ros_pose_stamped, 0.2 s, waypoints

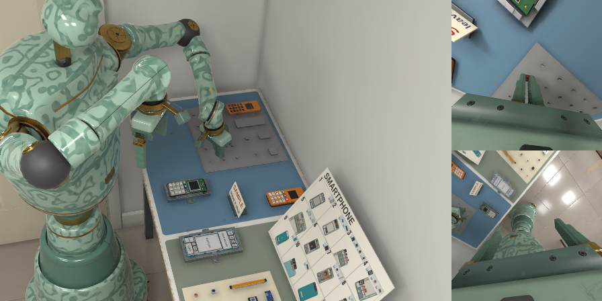R 347 -138 510, -1 0 -100, 0 -100 0, 110. L 382 344 65, 15 15 -98, -86 51 -6, 7. Base. Camera 761 -1052 1465, -18 70 -69, 95 31 7
right_pose: {position: {x: 0.3474, y: -0.1378, z: 0.5096}, orientation: {x: 1.000, y: 0.001, z: -0.003, w: 0.001}}
right_gripper: {position: 0.1100}
left_pose: {position: {x: 0.3823, y: 0.3438, z: 0.0654}, orientation: {x: -0.493, y: 0.863, z: 0.026, w: 0.104}}
left_gripper: {position: 0.0072}
base: {forward: 0.0000, left: 0.0000, turn_left: 0.000}

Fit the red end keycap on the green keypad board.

right_pose: {position: {x: 0.3475, y: -0.1378, z: 0.5097}, orientation: {x: 1.000, y: 0.001, z: -0.002, w: 0.001}}
left_pose: {position: {x: 0.3763, y: 0.3132, z: 0.0651}, orientation: {x: -0.298, y: 0.950, z: -0.019, w: 0.090}}
base: {forward: 0.0001, left: 0.0003, turn_left: 0.000}
